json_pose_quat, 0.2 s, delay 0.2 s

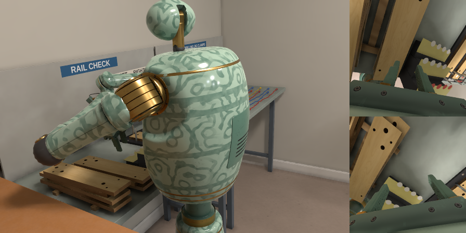R 496 -152 186, -3 3 -100, 72 -69 -4, 93. L 337 -14 169, 5 -36 -93, 11 -93 36, 38. Base. Camera -421 886 623, 47 -84 -29, -88 -47 -6
{"right": {"position": [0.496, -0.152, 0.186], "rotation": [0.019, -0.920, -0.392, 0.009], "gripper": 0.093}, "left": {"position": [0.337, -0.014, 0.169], "rotation": [0.182, 0.981, 0.061, 0.012], "gripper": 0.038}, "base": [0.000, 0.000, 0.000]}

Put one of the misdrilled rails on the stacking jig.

{"right": {"position": [0.434, -0.192, 0.198], "rotation": [0.163, -0.892, -0.415, 0.077], "gripper": 0.029}, "left": {"position": [0.360, -0.015, 0.162], "rotation": [0.134, 0.990, 0.040, 0.006], "gripper": 0.096}}
